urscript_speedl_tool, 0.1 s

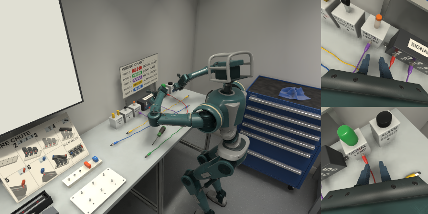R 133 826 1670, -37 78 50, 82 1 58, 27. L -104 823 1373, -57 79 23, 36 -1 93, 27. Base. Camera 1774, 0 52 86, 100 0 0

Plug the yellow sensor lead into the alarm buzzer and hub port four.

speedl(in_tool([-0.031, 0.060, -0.029, -0.44, 0.02, 0.54]), a=5) # right
rq_move(193) # right
speedl(in_tool([0.021, -0.153, 0.011, 0.37, 0.07, -0.50]), a=5) # left
rq_move(193) # left
set_base([0.000, 0.000, 0.00])
